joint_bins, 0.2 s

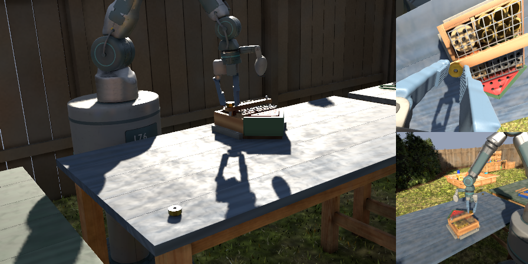R joints -26 22 124 1 31 76, 427 199 873, 4 3 -100, 77 64 5, 27. Torso joints 126. Base. Camera 1367 -916 1191, -68 68 -28, 71 70 -5

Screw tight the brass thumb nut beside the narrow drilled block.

127 128 128 127 127 146 0 128 128 128 128
